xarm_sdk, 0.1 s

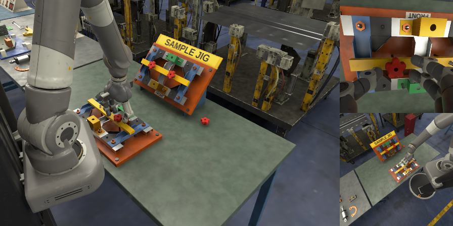R 310 299 120, -4 13 -99, -30 94 14, 51, tips 0 -38 176, 30 36 178, 0 36 178, -30 124 157. Base. Camera 105 -615 812, 35 72 -60, 90 -43 1
arm.set_servo_cartesian([310.3, 298.7, 120.2, 172.0, 0.0, -162.3])
arm.set_gripper_position(283)
arm.move_thumb(0.0, -38.5, 175.6)
arm.move_index(30.3, 35.7, 178.3)
arm.move_middle(0.0, 35.6, 178.1)
arm.move_ring(-30.3, 124.4, 156.9)
base.move(0.0, 0.0, 0.0)

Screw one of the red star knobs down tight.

arm.set_servo_cartesian([310.2, 298.8, 116.0, 172.2, -0.5, -162.1])
arm.set_gripper_position(270)
arm.move_thumb(0.0, -36.3, 175.6)
arm.move_index(30.3, 33.1, 178.3)
arm.move_middle(0.0, 33.6, 178.0)
arm.move_ring(-30.3, 124.5, 156.8)
